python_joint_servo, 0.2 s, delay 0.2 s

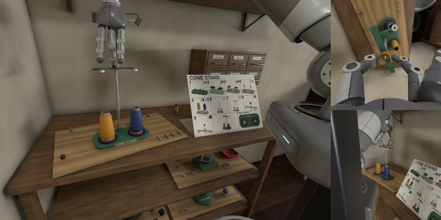R joints 35 43 49 67 -62 99 -139, 703 -100 1110, 0 0 -100, -46 89 0, 30, tips 0 -28 176, 30 124 157, 0 25 178, -30 124 157. Torso joints 755. Base. Camera 347 447 1170, 24 -89 -38, -96 -28 5
arm.servo_j([0.615, 0.757, 0.849, 1.163, -1.076, 1.732, -2.426])
arm.gripper.move(0.030)
arm.move_thumb(0.000, -0.028, 0.176)
arm.move_index(0.030, 0.124, 0.157)
arm.move_middle(0.000, 0.025, 0.178)
arm.move_ring(-0.030, 0.124, 0.157)
torso.move(0.755)
base.move(0.000, 0.000, 0.000)

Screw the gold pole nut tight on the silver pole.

arm.servo_j([0.623, 0.766, 0.864, 1.167, -1.089, 1.730, -2.636])
arm.gripper.move(0.007)
arm.move_thumb(0.000, -0.021, 0.176)
arm.move_middle(0.000, 0.018, 0.178)
